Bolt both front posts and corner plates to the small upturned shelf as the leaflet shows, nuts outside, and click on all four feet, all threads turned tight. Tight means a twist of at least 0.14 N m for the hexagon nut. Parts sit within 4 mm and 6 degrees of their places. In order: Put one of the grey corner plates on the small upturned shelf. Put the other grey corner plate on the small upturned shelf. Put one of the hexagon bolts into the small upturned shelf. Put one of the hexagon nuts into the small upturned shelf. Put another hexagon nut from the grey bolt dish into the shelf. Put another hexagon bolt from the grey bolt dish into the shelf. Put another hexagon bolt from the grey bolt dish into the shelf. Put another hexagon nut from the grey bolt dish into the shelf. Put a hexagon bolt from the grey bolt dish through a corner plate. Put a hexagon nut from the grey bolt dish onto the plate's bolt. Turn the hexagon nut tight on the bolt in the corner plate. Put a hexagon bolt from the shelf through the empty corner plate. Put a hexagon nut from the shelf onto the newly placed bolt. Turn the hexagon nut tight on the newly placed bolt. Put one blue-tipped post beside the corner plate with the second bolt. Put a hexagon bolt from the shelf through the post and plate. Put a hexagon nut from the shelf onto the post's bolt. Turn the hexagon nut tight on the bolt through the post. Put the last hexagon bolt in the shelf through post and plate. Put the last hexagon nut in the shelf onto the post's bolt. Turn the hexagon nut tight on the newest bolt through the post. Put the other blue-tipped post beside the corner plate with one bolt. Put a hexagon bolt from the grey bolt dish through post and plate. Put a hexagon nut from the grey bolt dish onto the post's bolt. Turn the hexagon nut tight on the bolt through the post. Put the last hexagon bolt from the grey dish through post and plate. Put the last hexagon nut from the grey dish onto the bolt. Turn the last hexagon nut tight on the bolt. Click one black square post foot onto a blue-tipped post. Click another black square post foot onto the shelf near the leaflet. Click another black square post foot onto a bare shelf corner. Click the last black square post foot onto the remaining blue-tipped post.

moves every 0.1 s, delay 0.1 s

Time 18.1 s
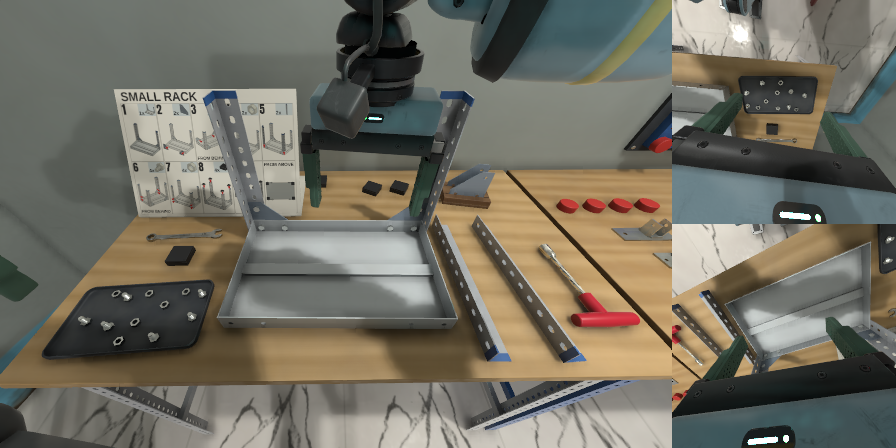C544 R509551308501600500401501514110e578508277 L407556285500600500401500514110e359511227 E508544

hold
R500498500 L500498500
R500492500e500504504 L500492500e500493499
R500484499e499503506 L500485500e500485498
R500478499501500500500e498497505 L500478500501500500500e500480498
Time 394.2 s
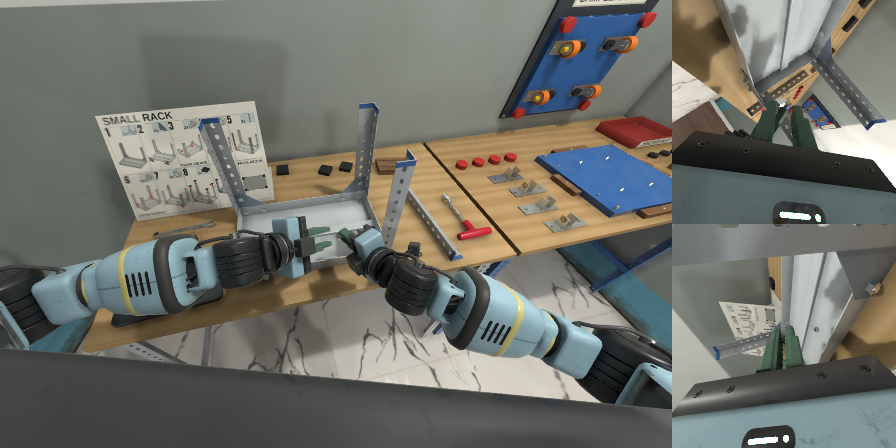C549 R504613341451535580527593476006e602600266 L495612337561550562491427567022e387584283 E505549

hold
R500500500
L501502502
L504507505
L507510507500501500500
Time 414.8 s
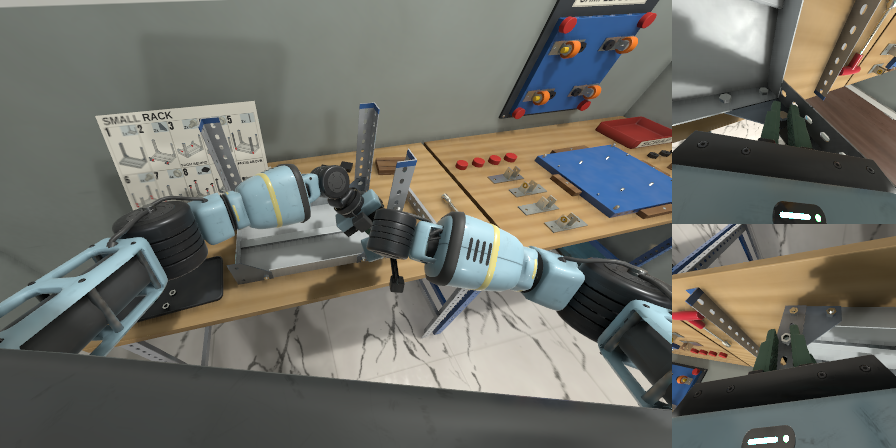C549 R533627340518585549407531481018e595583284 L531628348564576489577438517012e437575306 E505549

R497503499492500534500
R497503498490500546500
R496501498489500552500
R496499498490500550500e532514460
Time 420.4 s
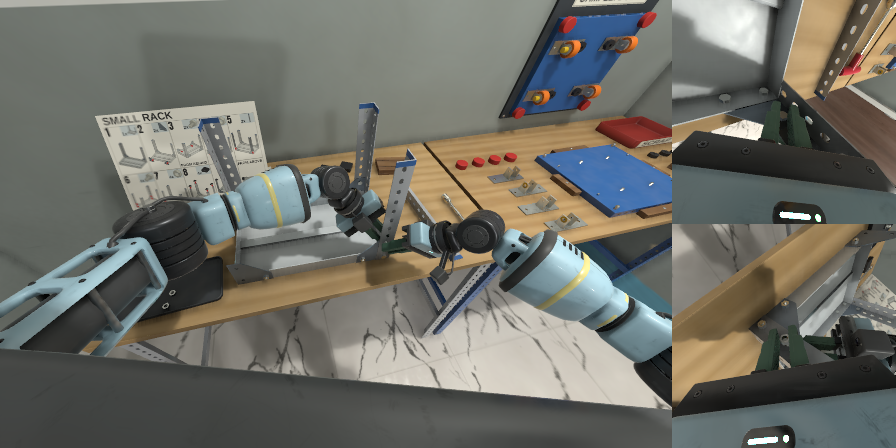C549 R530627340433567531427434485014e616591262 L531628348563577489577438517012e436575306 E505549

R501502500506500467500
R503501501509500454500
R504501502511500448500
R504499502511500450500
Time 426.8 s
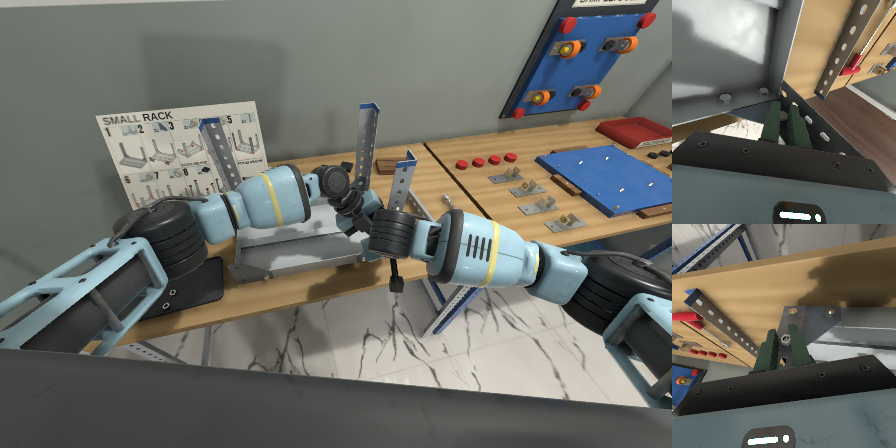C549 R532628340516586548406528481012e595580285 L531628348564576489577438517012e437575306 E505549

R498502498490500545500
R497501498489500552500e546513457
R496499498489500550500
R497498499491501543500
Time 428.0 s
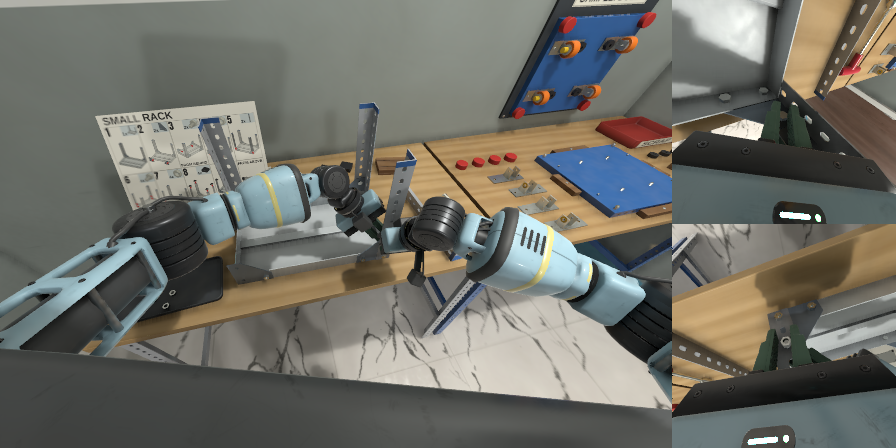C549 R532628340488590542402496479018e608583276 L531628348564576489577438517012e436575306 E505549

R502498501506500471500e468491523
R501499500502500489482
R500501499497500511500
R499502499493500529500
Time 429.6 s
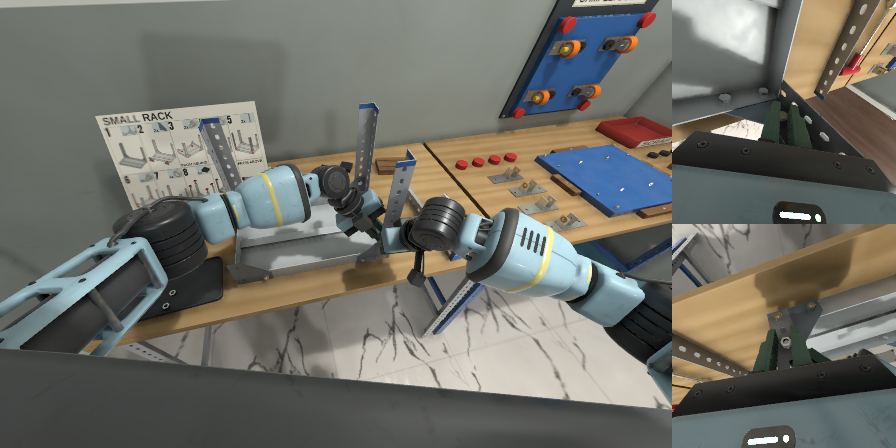C549 R532628340487590542402496479018e608583275 L531628348564576489577438517012e437575306 E505549

R503498501506501471500
R501499500502500488500
hold
hold
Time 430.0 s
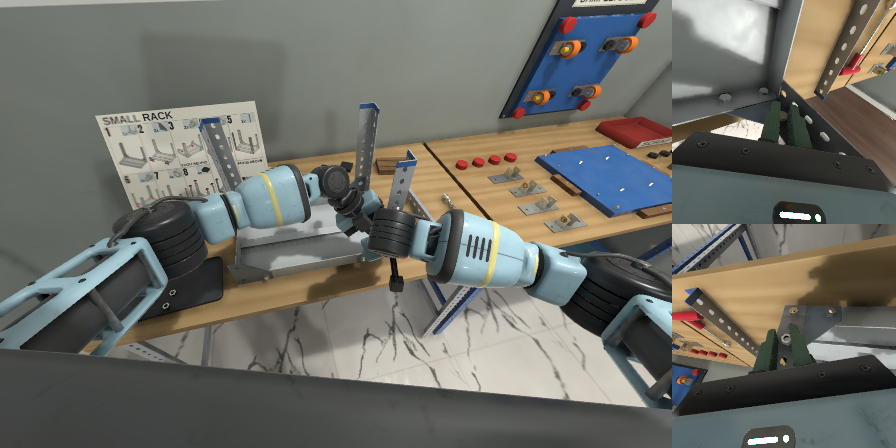C549 R533627340518585549407531481018e595580285 L531628348564576489577438517012e437575306 E505549

hold
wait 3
R499501499
hold
hold
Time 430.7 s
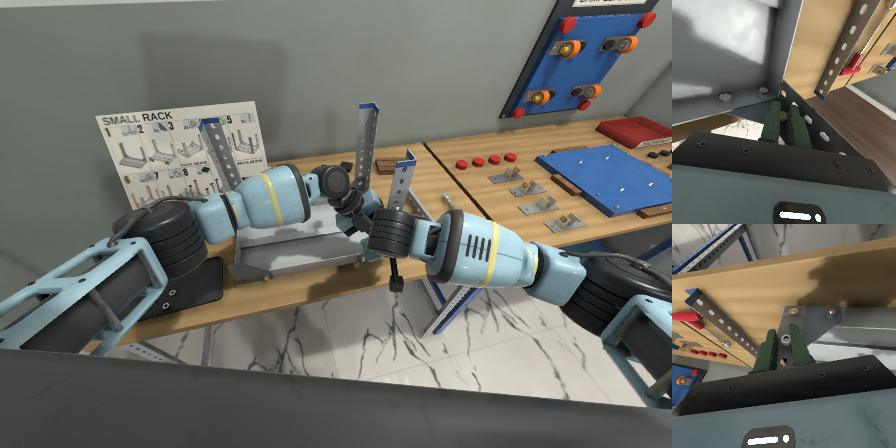C549 R532627340518586548407531481018e595580285 L531628348564576489577438517012e436575306 E505549

hold
R499501500497500516482
R497501500493500534500e537506476
R496501499490500547500
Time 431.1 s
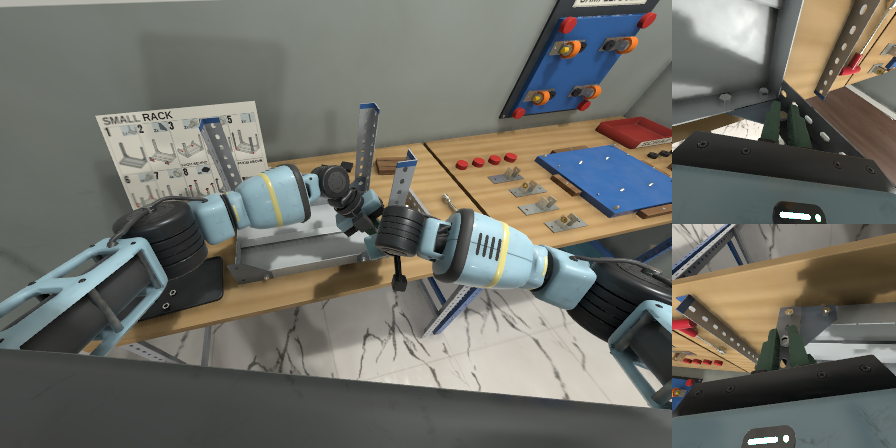C549 R532628340505589546403515480012e598581283 L531628348564576489577438517012e437575306 E505549

R495500498489500552500
R496498498490500549500
R497497499492501542500
R498497500495501526500
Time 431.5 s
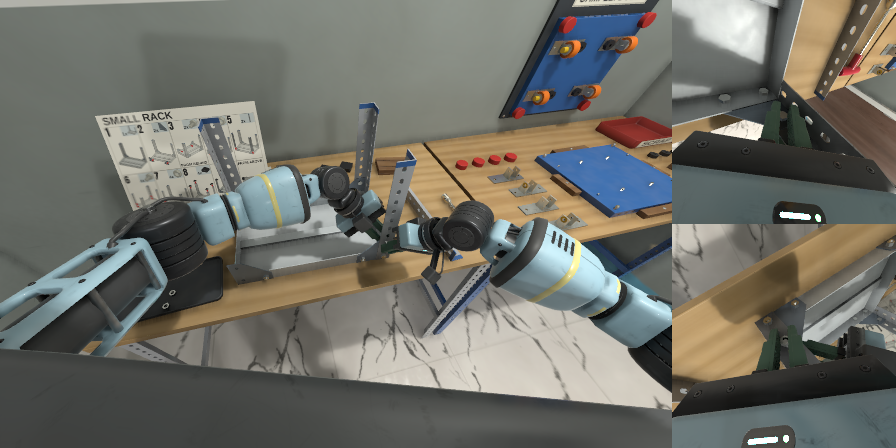C549 R530627340443576533418446483012e614587267 L531628348564576489577438517012e436575306 E505549

R499498500499501508510
R500500500503500486506
R502502500506499468500
R503502501509500455500
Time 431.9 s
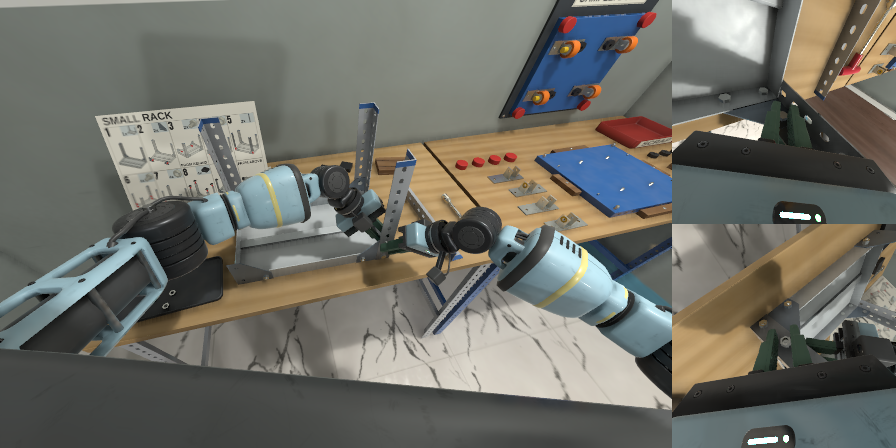C549 R530627339443575533418445483018e616589264 L531628348563577489577438517012e436575306 E505549

R504502502511501448500e463481544
R504499502511501450500e455483544
R504498502509500456500e454487536
R503499500505500472500
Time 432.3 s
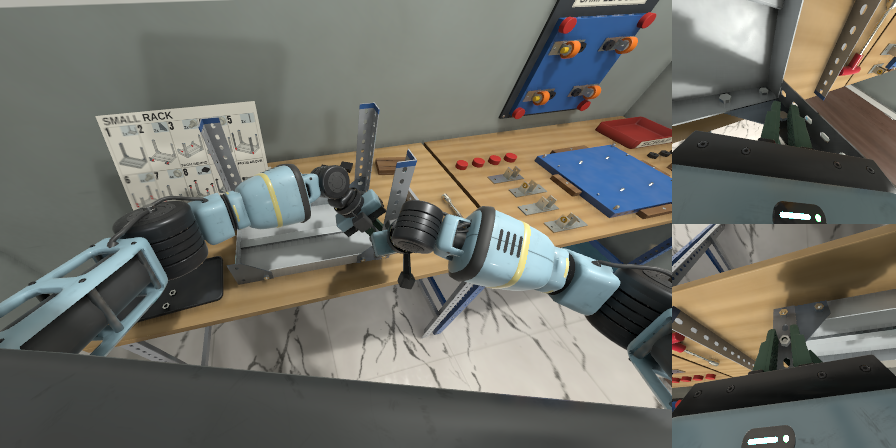C549 R532628340504589546403514480018e603581280 L531628348564576489577438517012e437574306 E505549

R501498500502500491482
R500501499497500513500
R498502499493500531500
R497503498490500544500
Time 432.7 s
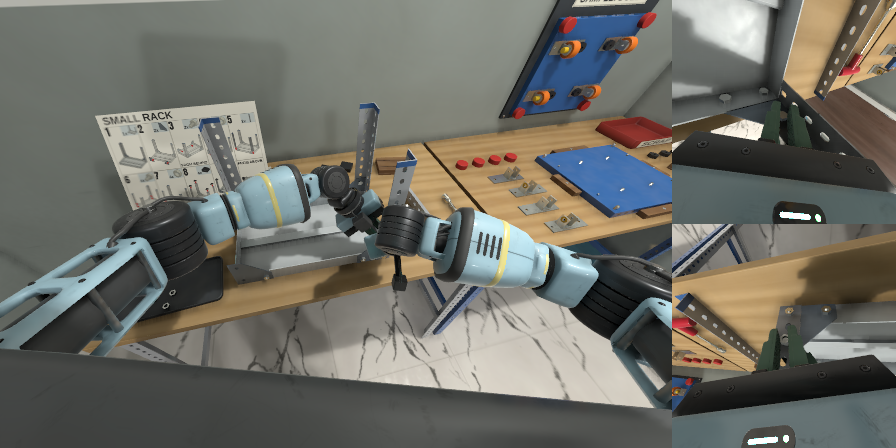C549 R532627340505589546403516480012e598580284 L531628348564576489577438517012e437575306 E505549

R496502498488500552500e544514458
R496500498489500550500e534513460
R496499498491501543500
R497498499494501527500
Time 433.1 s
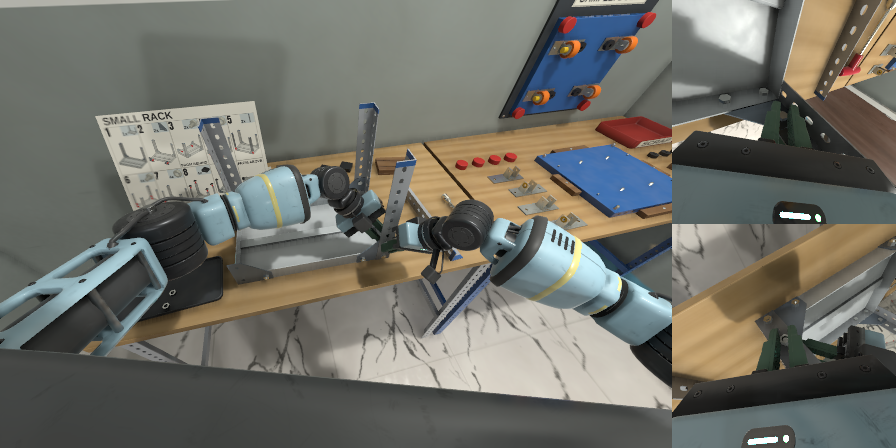C549 R530627340444576533417447482012e615586268 L531629348564576489577438517012e436575306 E505549

R499499499498501510510
R499501499502500489506
R501503500505499470500
R502502501509499456500
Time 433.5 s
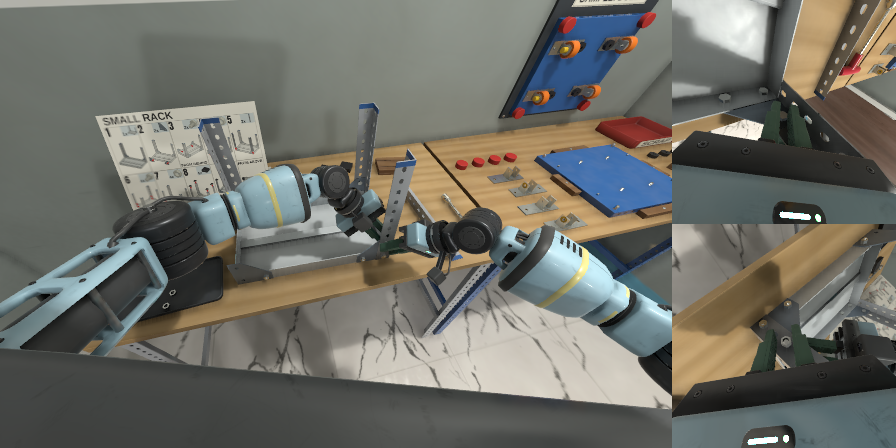C549 R530627340442574533419444483022e616588264 L531628348563577489577438517012e436575306 E505549

R504502502511500448500
R504499502511501449500
R503497502510501455500e453486538
R502498500506501471500
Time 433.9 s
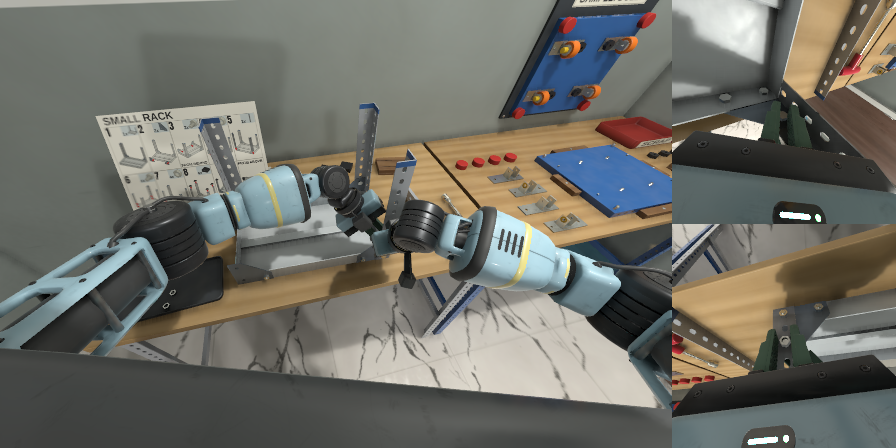C549 R532628340502589546403513480018e603582280 L531628348564576489577438517012e437575306 E505549

R502499500502500489482
R501501499497500511500
R499502499493500529500
R497503498490500543500
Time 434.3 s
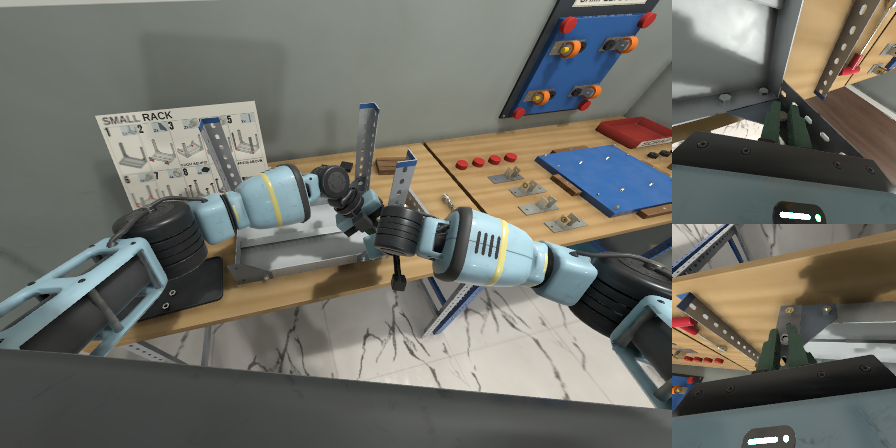C549 R532627340507588546404518481012e597579285 L531628348564576489577438517012e437575306 E505549

R496502498489500552500e546514457
R496500498489500551500
R496499498490500544500
R497499499494501529500
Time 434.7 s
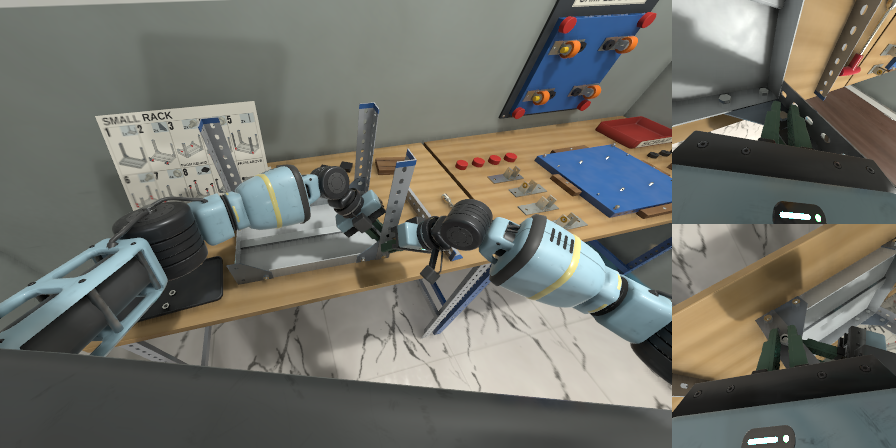C549 R530627340445577533416448482012e614585268 L531628348564576489577438517012e436575306 E505549

R499499499497501512510
R500501499501500491506
R501502499505500472500
R502502501509500458500
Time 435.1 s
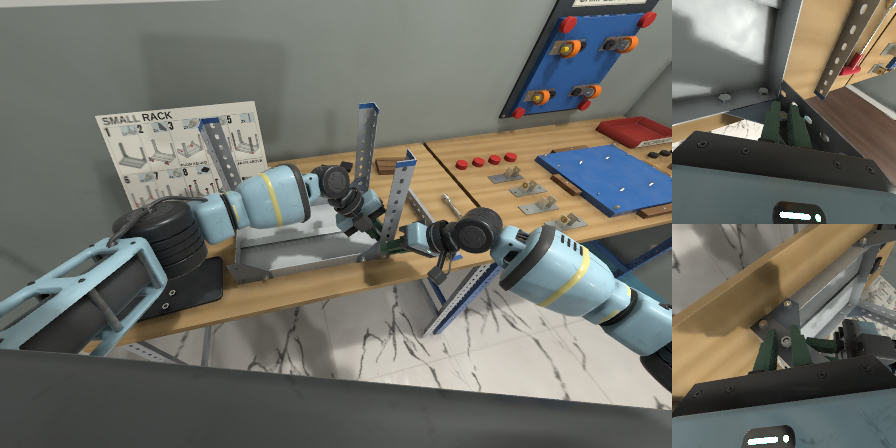C549 R530627340441574532420443483018e617587264 L531628348563577489577438517012e436574306 E505549

R503502502511500449500
R504499502511500448500
R503497502510500454500e452485538
R502498501506501469500
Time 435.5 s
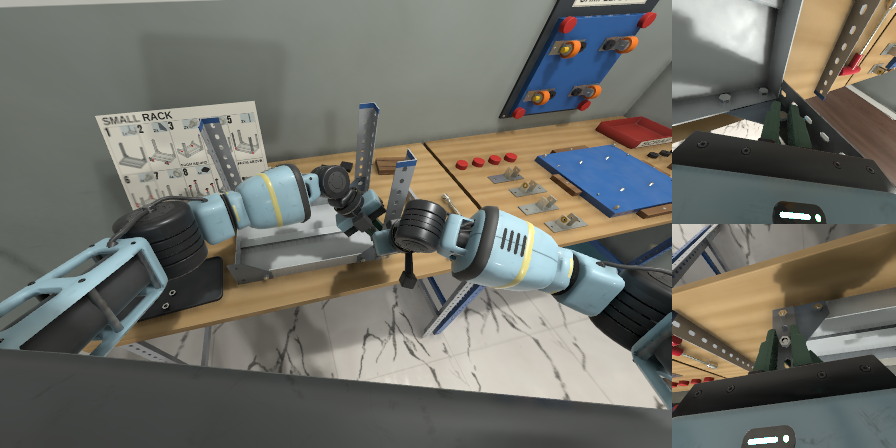C549 R532628340501589545403512480018e604581280 L531628348564576489577438517012e437575306 E505549

R502499500502501487482
R501501499498500509500
R499502499494499528500
R497503498490500542500
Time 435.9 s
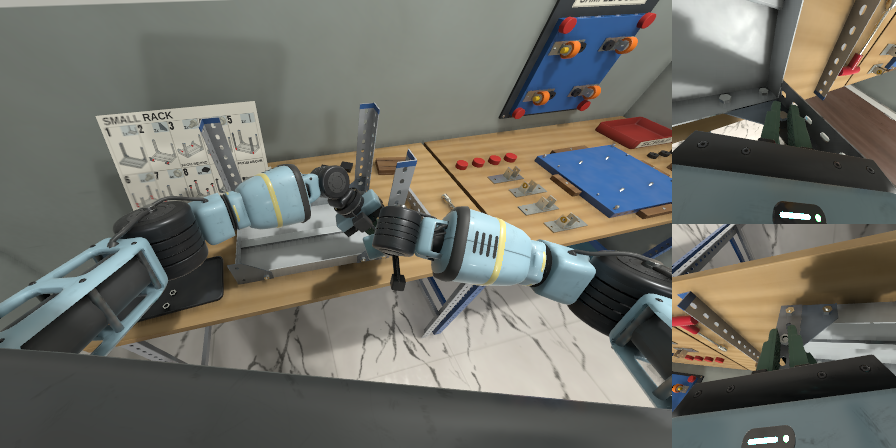C549 R532628340508588547404519481012e597579285 L531628348564576489577438517012e437575306 E505549

R496502497488500551500e546514458
R495500498489500552500e538514458
R496499498490500546500e523519464
R498498499494501530500e509518476
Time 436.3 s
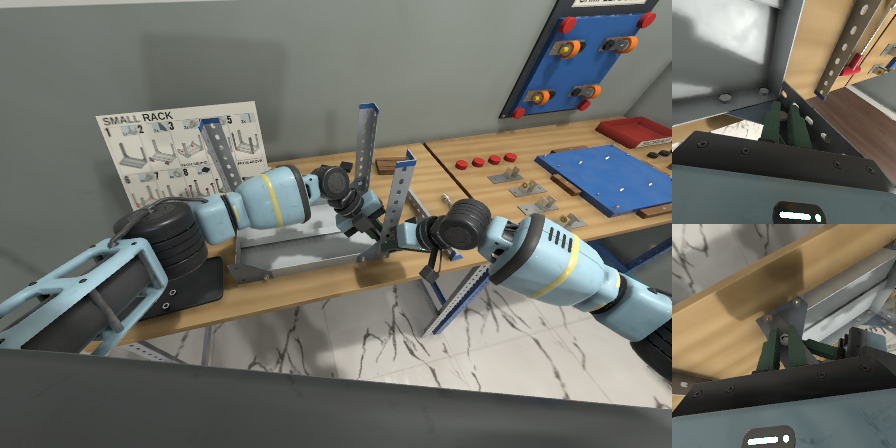C549 R530627340446577533416449482012e614584269 L531629348564576489577438517012e436575306 E505549

R499499499497501512510
R499501499501500491506
R500502500505500473500
R502502501509500458500
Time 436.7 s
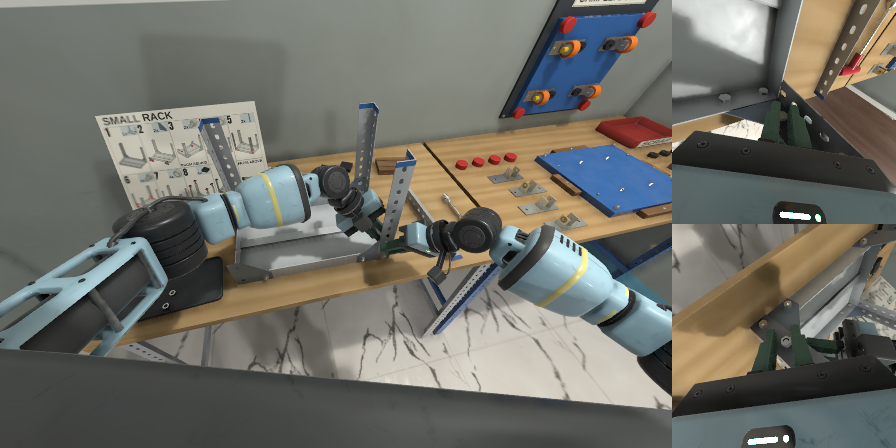C549 R530627340441574532420443483018e616588264 L531628348563577489577438517012e436575306 E505549

R504501502511500449500
R504499502511500449500
R504498502510501454500
R503498501507501469500
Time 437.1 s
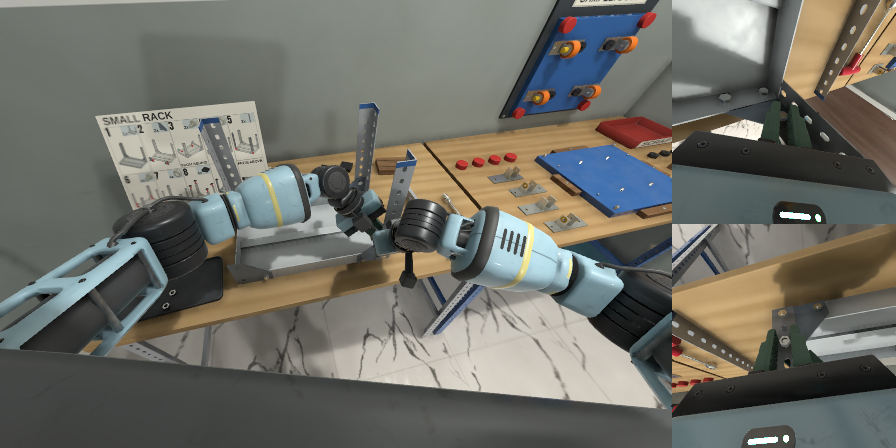C549 R532628340501589545403511480018e604582280 L531628348564576489577438517012e437575306 E505549

R501499500502500487482
R500501499497500508500e510499496
R499502499494500527500
R497502498491500542500
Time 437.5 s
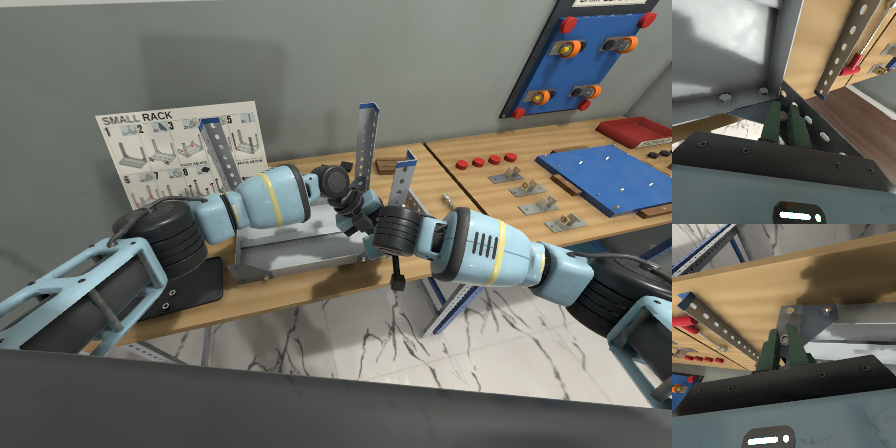C549 R532627340508588546404519481012e597580285 L531628348564576489577438517012e437575306 E505549

R496501498489500552500
R496500498489500551500
R496498498490500545500
R497498499494500531500e512509479
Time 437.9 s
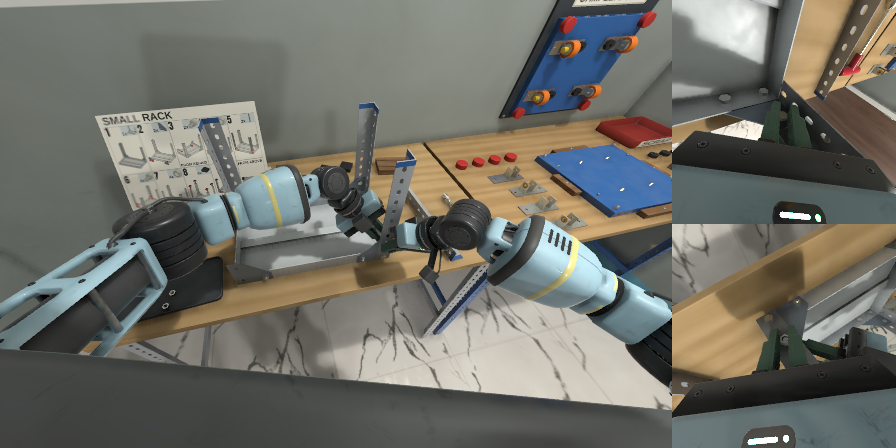C549 R530627340447578534415450482012e614586268 L531628347564576489577438517012e436575306 E505549

R499499499497501514510
R500500499501500493506
R501503500505500473500
R501502501509500459500
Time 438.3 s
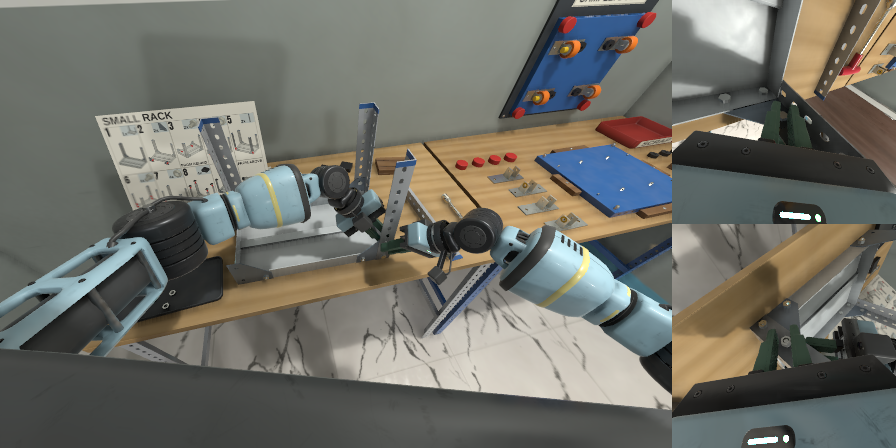C549 R530627340440573532420442483018e617588264 L531628348563577489577438517012e436575306 E505549

R503502501510500449500
R505499502511500448500
R504498502510500453500
R503498501507501467500
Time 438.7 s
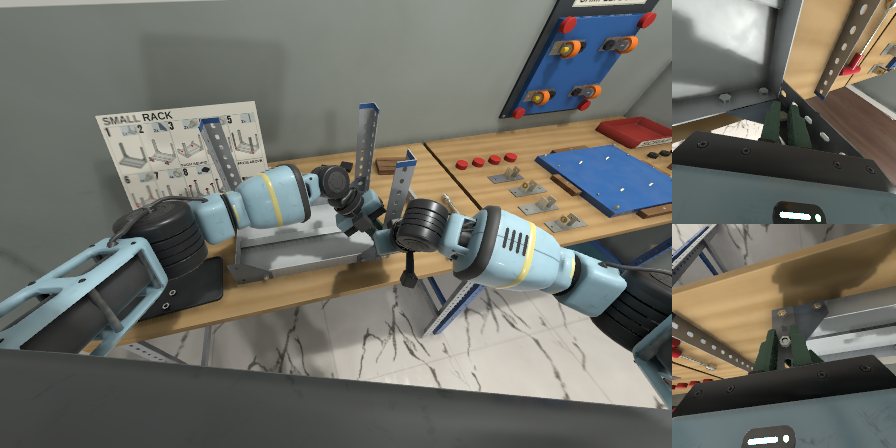C549 R532628340500589545403510480018e604581280 L531628348564576489577438517012e437575306 E505549

R501499500503501485500
hold
hold
R500500500
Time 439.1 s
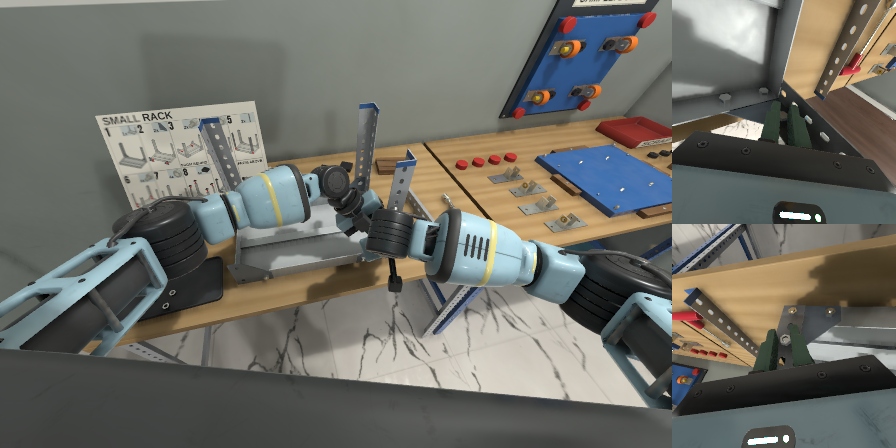C549 R532627340519585549407531482018e594580286 L531628348564576489577438517012e436575306 E505549

hold
R500500500500500500482
R499501500498500510500e513499494
R499502499494500526500
R497502498491499541500
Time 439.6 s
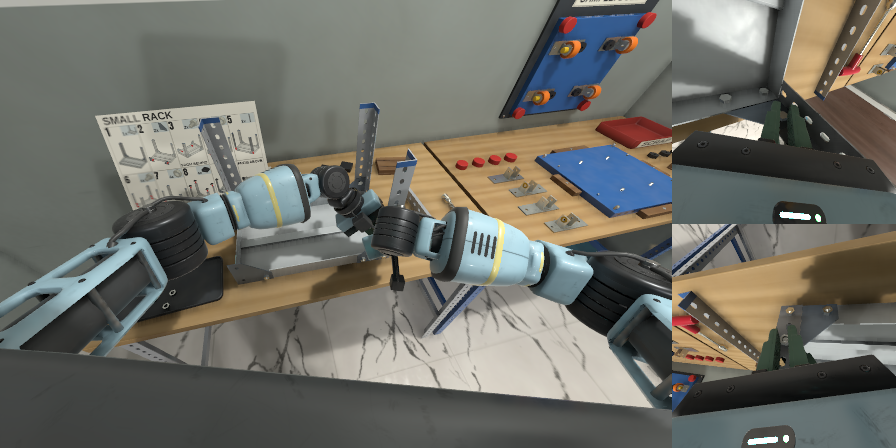C549 R532627340509588547404520481012e597579285 L531628348564576489577438517012e437575306 E505549

R496502497489500550500
R496500497489500551500
R496499498490500547500
R497498499493501532500
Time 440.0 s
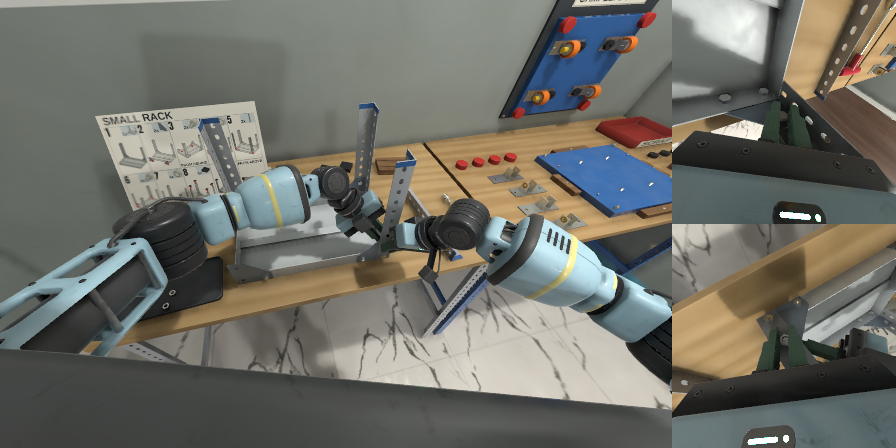C549 R530627340447578534415450482012e614585269 L531629348564576489577438517012e436575306 E505549

R499499499497501514510
R500500499501500493506
R501503499505500473500
R501502501508500458500
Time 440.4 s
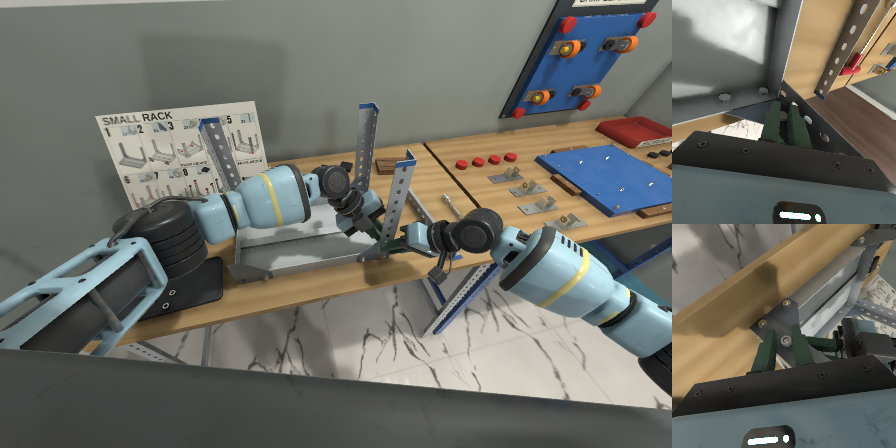C549 R530627340440573532421442484018e616588264 L531628348563577489577438517012e436575306 E505549

R503502502510500449500
R505500502511500448500
R505498501510500453500
R503498501507500467500
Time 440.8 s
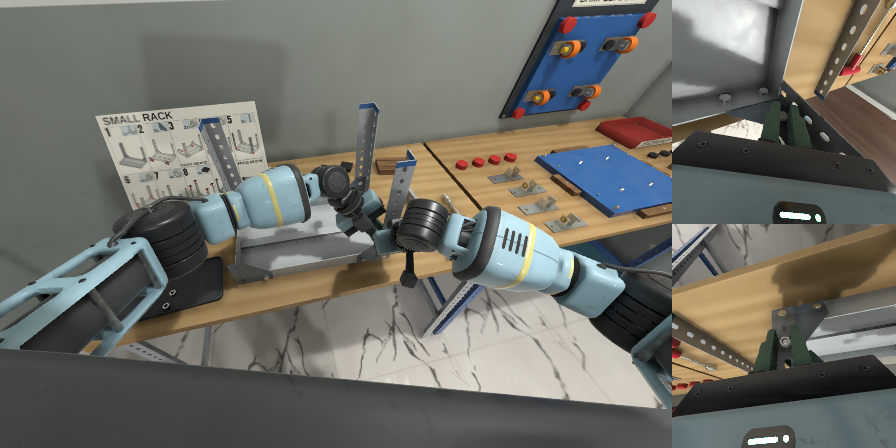C549 R532628340500589545403510480018e604582279 L531628348564576489577438517012e437575306 E505549

R501499500503500485482
R500501499498500506500
R499502499494500526500
R497502498491500541500e543509468
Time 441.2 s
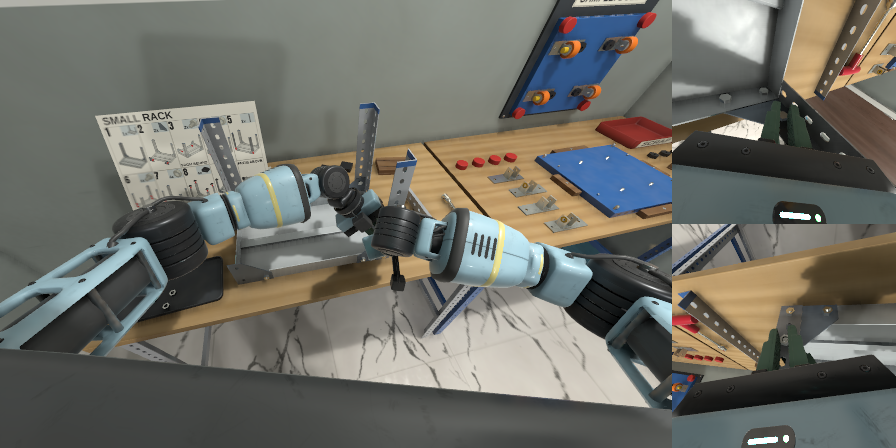C549 R532627340509588547404520480012e596581285 L531628348564576489577438517012e437575306 E505549

R496502498489500550500
R496500498489500551500
R496499498490500546500
R497498499493501532500
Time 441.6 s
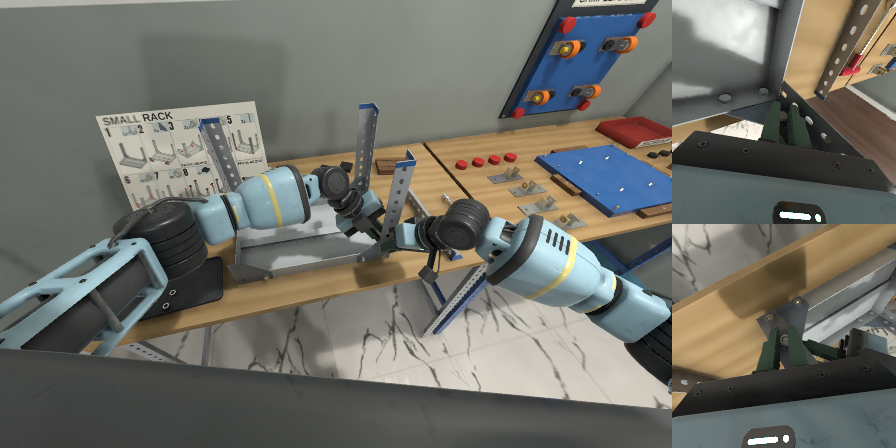C549 R530627340448578534415451482012e613586269 L531629348564576489577438517012e436575306 E505549

R499499499496501515500
R499500499500500495510
R501502499504500476506
R502503499508500460500
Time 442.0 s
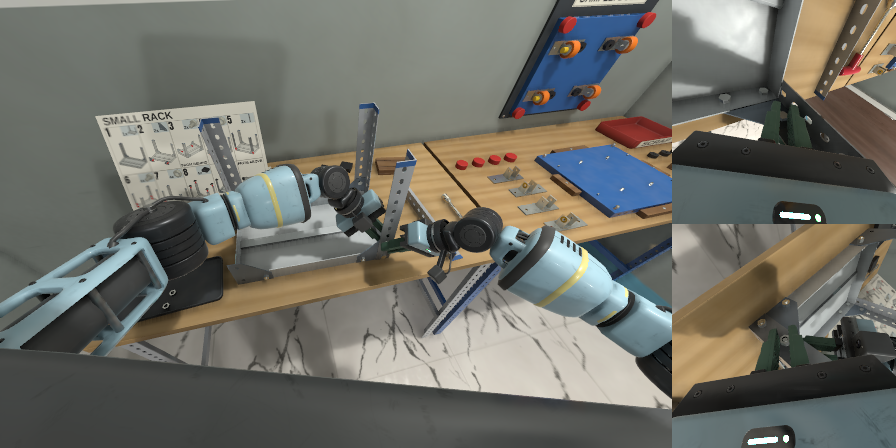C549 R530627340439573532421441484021e616589264 L531628348564576489577438517012e436575306 E505549

R503502502511500450500
R504500503511500448500e457483545
R504498502510500452500e453484540
R503497501507500465500e462490527
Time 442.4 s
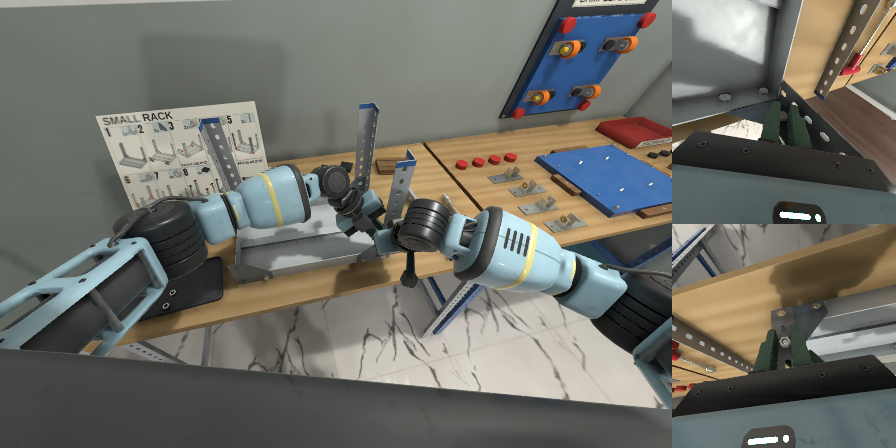C549 R532628340498590545402508480018e605582279 L531628348564576489577438517012e437575306 E505549

R501498500503500483500
R501501499499501504482
R499502499495500524500
R498502499491500540500
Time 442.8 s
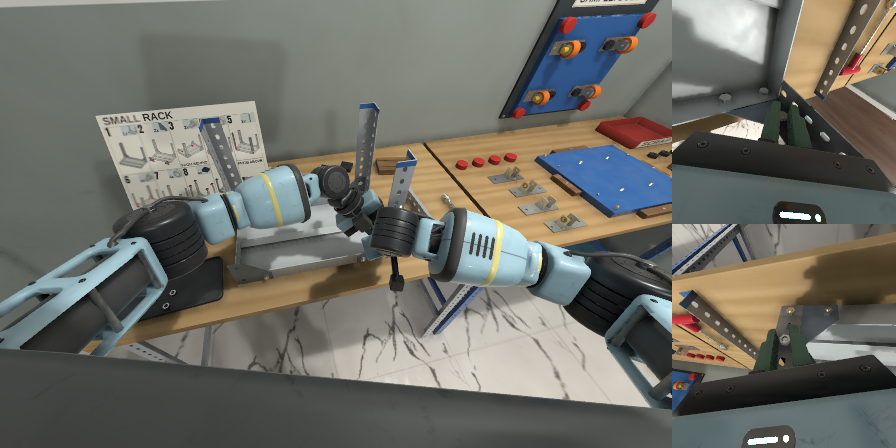C549 R532628340511587547404522481013e596580285 L531628348564576489577438517012e437575306 E505549

R496502498489500551500e547512459
R496500498489500552500
R496498498490500546500
R497498499493500534500
